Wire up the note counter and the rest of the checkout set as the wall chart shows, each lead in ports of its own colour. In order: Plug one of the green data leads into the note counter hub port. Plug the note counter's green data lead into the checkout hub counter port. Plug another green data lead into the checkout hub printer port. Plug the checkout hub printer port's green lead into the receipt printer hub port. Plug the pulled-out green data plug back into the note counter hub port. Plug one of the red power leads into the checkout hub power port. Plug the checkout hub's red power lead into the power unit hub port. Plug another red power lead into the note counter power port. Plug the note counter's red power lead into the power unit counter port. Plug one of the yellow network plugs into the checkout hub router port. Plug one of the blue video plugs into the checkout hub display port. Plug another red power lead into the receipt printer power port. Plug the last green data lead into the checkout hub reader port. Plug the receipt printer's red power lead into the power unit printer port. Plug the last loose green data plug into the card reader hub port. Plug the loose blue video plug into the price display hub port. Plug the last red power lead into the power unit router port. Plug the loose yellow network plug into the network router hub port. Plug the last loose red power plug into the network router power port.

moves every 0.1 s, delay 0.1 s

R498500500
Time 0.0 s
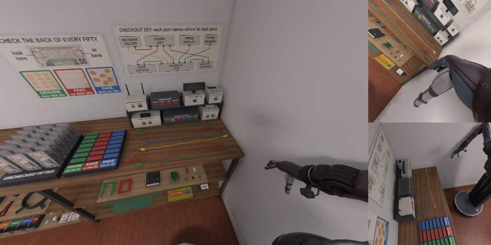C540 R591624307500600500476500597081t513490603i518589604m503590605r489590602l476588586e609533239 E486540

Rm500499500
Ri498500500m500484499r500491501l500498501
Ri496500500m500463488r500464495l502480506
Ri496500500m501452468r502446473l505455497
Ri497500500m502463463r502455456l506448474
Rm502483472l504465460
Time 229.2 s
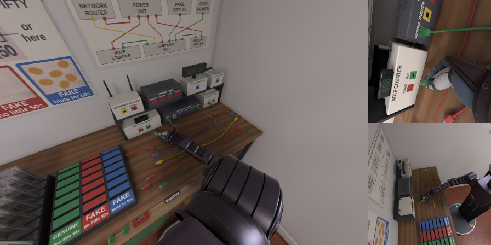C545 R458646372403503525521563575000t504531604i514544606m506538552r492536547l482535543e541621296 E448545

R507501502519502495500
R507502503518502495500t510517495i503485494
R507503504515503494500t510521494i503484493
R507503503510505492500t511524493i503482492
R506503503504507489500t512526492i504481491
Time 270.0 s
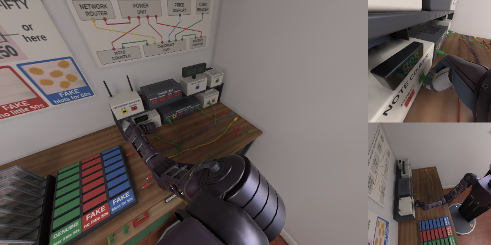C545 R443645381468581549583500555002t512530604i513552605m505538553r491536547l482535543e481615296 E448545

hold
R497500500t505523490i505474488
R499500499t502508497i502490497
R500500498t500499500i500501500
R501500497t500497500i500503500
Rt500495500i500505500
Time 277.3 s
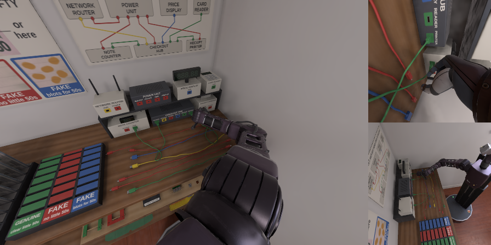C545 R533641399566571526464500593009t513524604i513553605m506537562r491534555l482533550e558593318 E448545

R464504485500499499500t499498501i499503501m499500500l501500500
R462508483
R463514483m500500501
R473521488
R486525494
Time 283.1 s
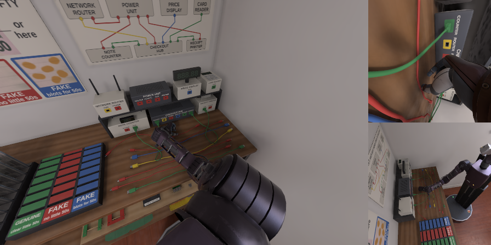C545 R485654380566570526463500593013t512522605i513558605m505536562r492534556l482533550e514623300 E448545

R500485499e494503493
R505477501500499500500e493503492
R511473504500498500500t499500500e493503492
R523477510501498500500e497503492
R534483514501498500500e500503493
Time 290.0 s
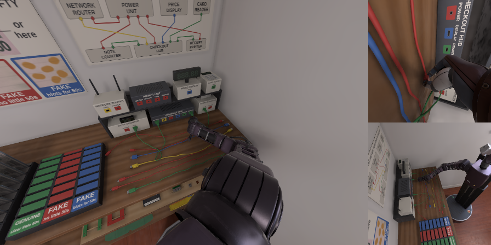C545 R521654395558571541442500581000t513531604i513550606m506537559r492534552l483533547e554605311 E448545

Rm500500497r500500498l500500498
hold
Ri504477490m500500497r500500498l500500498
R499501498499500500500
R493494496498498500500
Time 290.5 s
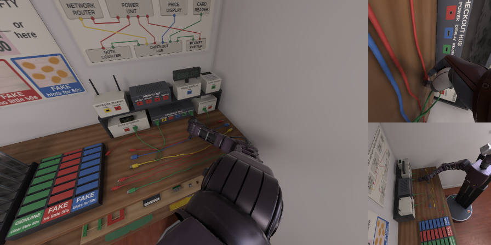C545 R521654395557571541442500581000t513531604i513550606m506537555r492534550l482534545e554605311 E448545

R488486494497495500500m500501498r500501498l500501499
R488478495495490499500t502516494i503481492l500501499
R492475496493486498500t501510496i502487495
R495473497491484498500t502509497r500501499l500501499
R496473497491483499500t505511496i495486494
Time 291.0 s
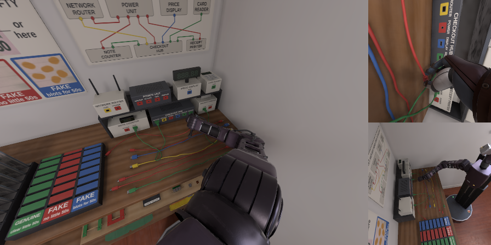C545 R516644393551574544428509569000t510530604i516549606m506538553r492535548l482535543e560594315 E448545

R495473497491483499500t507515495i500484494
R493474497491483498500t506518493i503483493r499501499e511453516
R488477496491483498500t504520492i504482492
R483480494491483499500t502521491i504479491
R480487493491483499500
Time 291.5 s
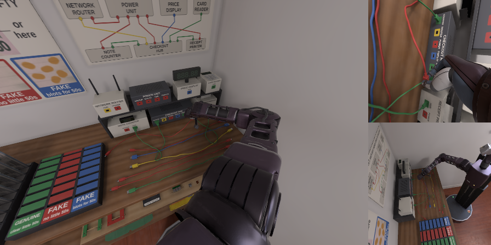C545 R511632391539580546411520541000t515530604i513549606m506538553r491536547l482535543e564573323 E448545

R479494493491484498500t501521491
R477498494491484498500
R476500493492484499500
R475501492495483502500
R475501491500484504500t500520492i504478490
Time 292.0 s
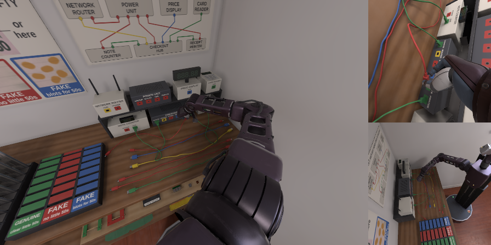C545 R498631388527585545404525510000t515531604i513549606m506538553r491536547l482535543e559574326 E448545

R476501491505485507500
R478503493507485509500
R479508497508485509500t500514495i502484494
R481512502508486509500t501512496i502486495
R484516507508485509500t500509497i501489496
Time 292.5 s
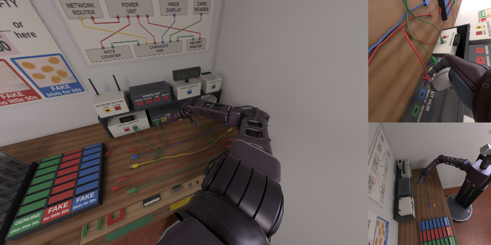C545 R486634386501581558402512486001t513530604i513549606m506538553r491536547l482535543e558580325 E448545

R488518511508485509500t501511497i502488496
R492519513508486509500
R494518514508487509500t501510497i502489496
R494517513506490506500
R494514511504495503500
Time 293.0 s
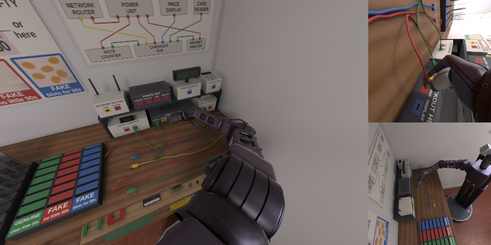C545 R481644393475572565407500464001t513530605i513549606m506538553r491536547l482535543e549595322 E448545

R496508506t501512496i502487496
Rt501510496i501490496
hold
Ri502489496
hold
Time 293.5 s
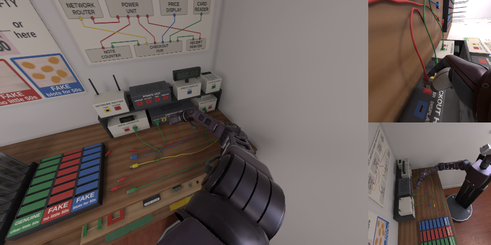C545 R480646395474571566407500463001t513530604i513549606m506538553r491536547l482535543e545598322 E448545

R499499500
R499498502502501501500
R498498504
R498498505502501501500
R497499505
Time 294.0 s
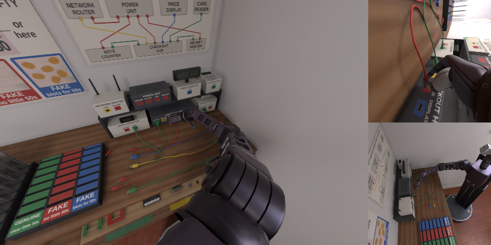C545 R480645397474569567407500464001t513530604i513549606m506538553r491536547l482535543e544598322 E448545

R497499504
R498499503500500499500
R499499502500499498500
R499499502501498498500
R499500502501497498500
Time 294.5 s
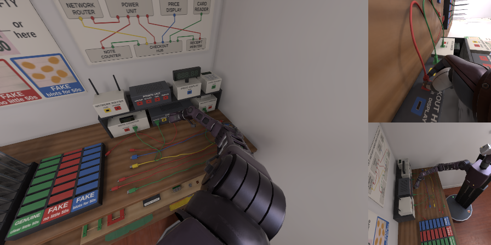C545 R479645399474569568407502463001t513530604i513549606m506538553r491536547l482535543e541598323 E448545

R499500501501497497500
R500499501501498497500t502511497
R500499501501499498500t502513496i502487496
Rt502515495i502484494
Rt502517494i503482493
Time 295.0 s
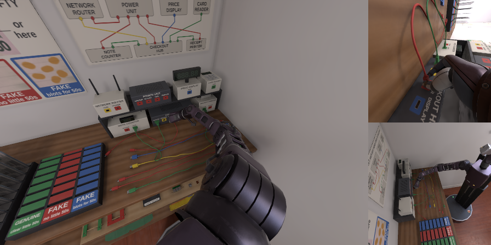C545 R479646400474569568409505459001t513530604i513550606m506538553r491536547l482535543e540597324 E448545

Rt503519493i504480492
Rt503521491i504478490
R500499500
R500499501t504529485i506470483
R499499502t504530484i506469482
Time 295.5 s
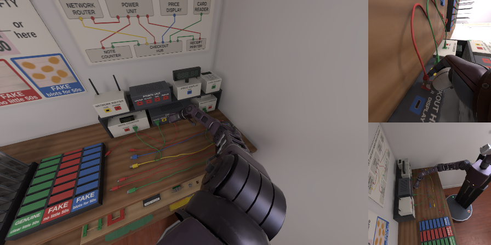C545 R479645400474569568409505459000t513531604i514549606m506538553r491536547l482535543e540597324 E448545

R498499503
R499499504i506469482
R499499505501500500500
R499499506
R498499507
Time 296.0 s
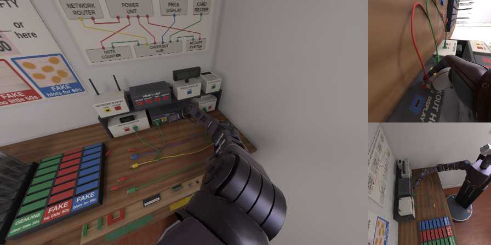C545 R479645401474569567409505459000t513531604i514549606m506538553r491536547l482535543e538597326 E448545

R498500508
hold
hold
hold
hold
R500499502t502519492i504478490
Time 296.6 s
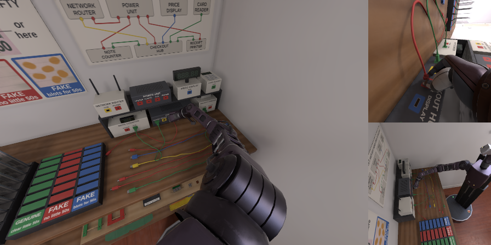C545 R479646402473569567409505459000t514532604i514550606m506538553r491536547l482535543e536597326 E448545

R500499499t501505498i501494498
R500500498t500499500i500501500
R500499498t500496500i500503500
R500499498t501493500i500506499m500500501r500500501l500500501
R501498496t500491500i500507499m500499504r500499503l500498502
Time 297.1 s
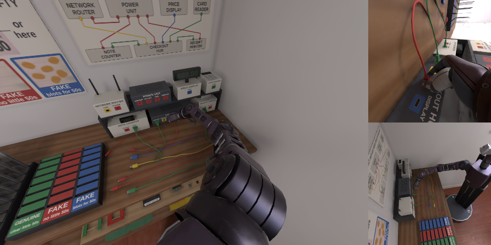C545 R479645401474569568409506459004t513529604i513553606m506538553r491536547l482535543e538597325 E448545

R504491490499501501500i499505499m500499503l501497503
R508483483497502502500t499496501i499502500m500499506r500498505l500499503
R514478478493504504500i499499500m500500505r500500504l500500502
R519476477488507508500i500499500m500500505r500500503l500500502
R523478480485508510500m500500502r500500503e534480492
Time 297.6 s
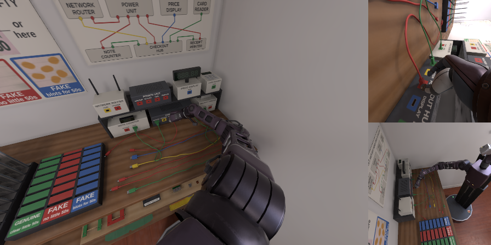C545 R483639394474572564407499464014t513521605i512558605m506536560r491534552l481534546e553592322 E448545

R524481483485508510500m499500502r500500502e530482491
R525484486485509509500l500500501
R525486487484509509500r500500501l501500501
R525487490484508507500l501500501
R525489491483508505500l501500501
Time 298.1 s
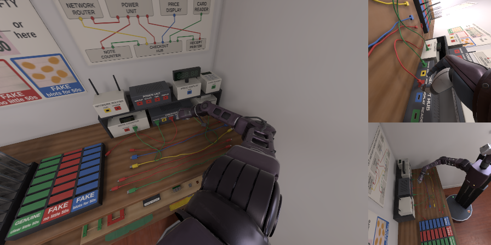C545 R496630386470583547405475482013t513521605i513558605m505536562r491534555l482533548e566585316 E448545

R524489492482508503500l500500501
R523490492482508503500l500500501
R522490492482508502500l500500501
R522491492482508502500
R520491493482508502500
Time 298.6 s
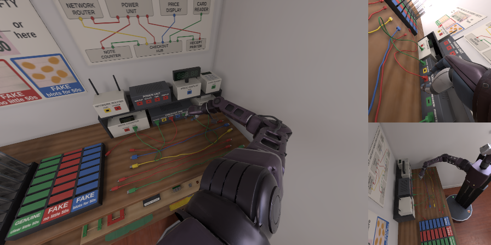C545 R508625381470592523406467506013t513521605i513558605m505536562r491534555l482533550e572580313 E448545

R519492494484507502500e506491498
R511495496490504501500
R503498498496502500500
hold
R499500499
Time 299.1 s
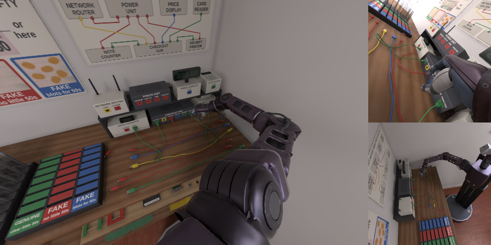C545 R515623379468595508408467520013t513521605i513558605m505536562r491534555l482533550e574577312 E448545

hold
hold
B502502501
B506507503
B512515505
B519523508
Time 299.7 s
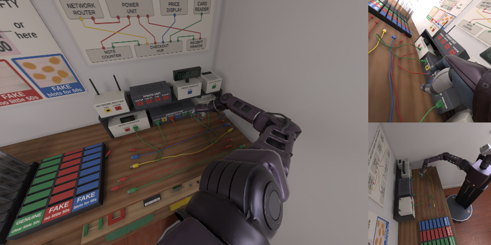C545 R514623379468594508408467520013t513521605i513558605m505536562r491534555l482533550e571577312 E448545

B526530510
B531537513
B535542514
B538546516
B541550517
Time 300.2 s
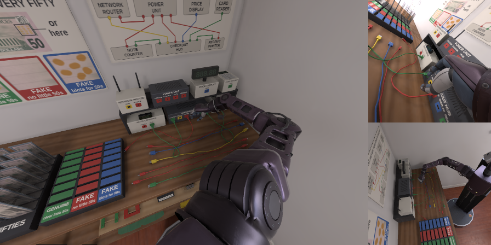C545 R515623379468595508408467520013t513521605i513558605m505536562r491534555l482533550e570577312 E448545

B543553518
B544554519
B544553519
B542552518
B540548516
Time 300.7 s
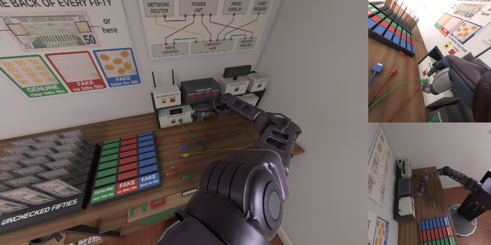C545 R515623379469595508408468520013t513521605i513558605m505536562r491534555l482533550e571577312 E448545

B537544515
B532539514
B527534512
B522526509
B516519506
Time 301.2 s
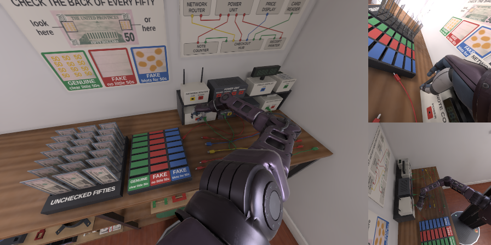C545 R515623379469595508408468520013t513521605i513558605m505536562r491534555l482533550e573577312 E448545

B509511504
hold
hold
hold
hold
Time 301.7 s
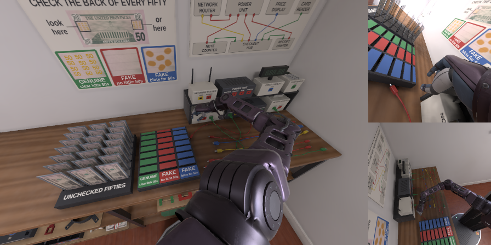C545 R515623379468595508408467520013t513521605i513558605m505536562r491534555l482533550e574577312 E448545

hold
hold
hold
hold
R499506499493504500500
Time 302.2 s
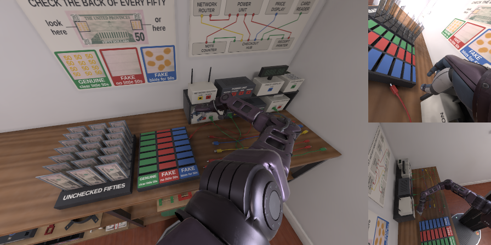C545 R515623379469595508408468520013t513521605i513558605m505536562r491534555l482533550e574577312 E448545

R499512499486508501500
R499514500483509501500
R500514500483509501500
R500514500483510501500
R500515500483510502500
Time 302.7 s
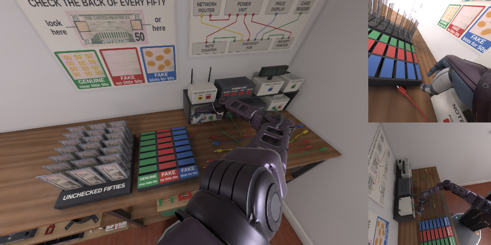C545 R515629378467594488412474540013t513521605i513558605m505536562r491534555l482533550e570576316 E448545

R500515500483509502500
R500515499483509501500
R500515499483509501500
R500516499483510501500
R500516499483510501500
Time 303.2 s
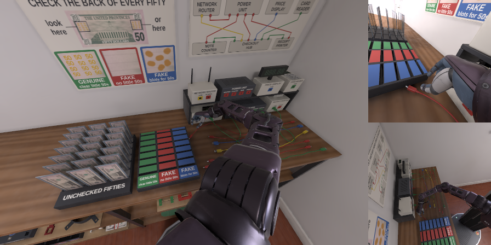C545 R515637378460585466422487561013t513521605i513558605m505536562r491534555l482533550e564581320 E448545

R500516499484509501500
R500517500489506500500
R499517500495503500500
R499511499
R499504498
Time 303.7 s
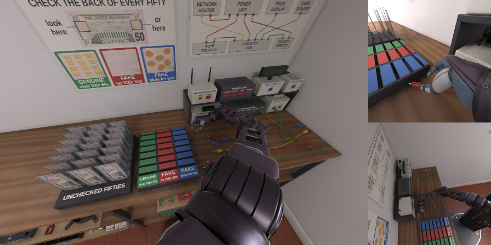C545 R515646378454576454429500571013t513521605i513558605m505536562r491534555l482533550e557588322 E448545

hold
hold
R494503493
R489508487
R488512485499499499500
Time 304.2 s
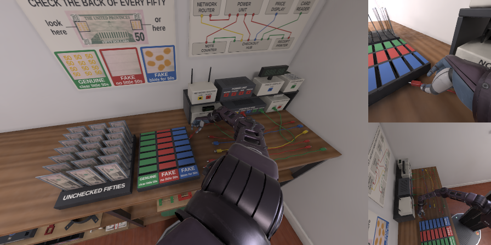C545 R514647376454577455429500571013t513521605i513558605m505536562r491534555l482533550e559588320 E448545

R490513488
R493513493
R497511496
R499506498
hold
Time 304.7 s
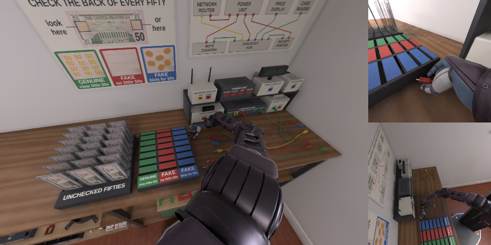C545 R510654372455576454429501570013t513521605i513558605m505536562r491534555l482533550e557592319 E448545

Ri500499500
hold
Rt499506499i500496500
Rt499506500
Ri500495500
Rt499504500i500495500
Rt499505500i500495500
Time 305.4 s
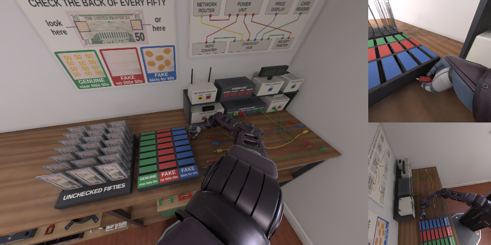C545 R510654372455577454429501570007t514526605i513555605m505536562r491534555l482533550e557592319 E448545

R499501499t499506500i500495500
Ri500494500
Rt499502499i500496499
Rt499510496i501491496m500500499
Rt501518493i503483493m501500497r500500497l500500498
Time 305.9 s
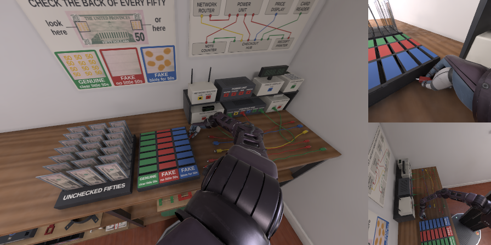C545 R510654372455577454429501570002t514529605i513551606m505536562r491534555l482533550e557592319 E448545

Rt502525489i504479490l501500498
Ri504480491m500500497
R499501499t501523490m500500497r500500498l501501498
Rr500500498
Rm500500497r500500498l500500498
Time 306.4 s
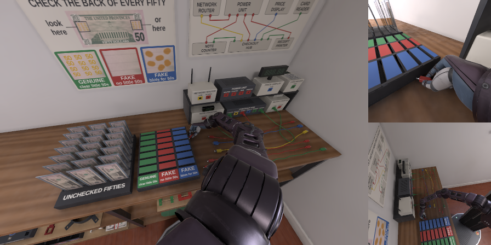C545 R511654372455577454429501570000t514530604i513549605m506537557r492534551l482534546e557592319 E448545

hold
R500499499m500500497r500500498l500500498
R501489498500503500500
R503478497500506501500
R507474490500510502500t501516494i503486495m500501498r500501498l500501498e534478485
R512476484499513502500t500510496i501491497e537483475
